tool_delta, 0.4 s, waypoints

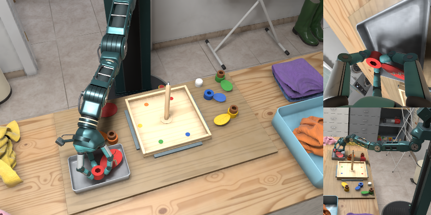R -188 900 443, 17 86 -48, 54 33 77, 31, tips 0 -27 152, 14 8 137, -25 14 154. Camera 966, 2 78 62, 100 -3 0

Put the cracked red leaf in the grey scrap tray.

R512510526497497500485t500505498i499499499m505497499
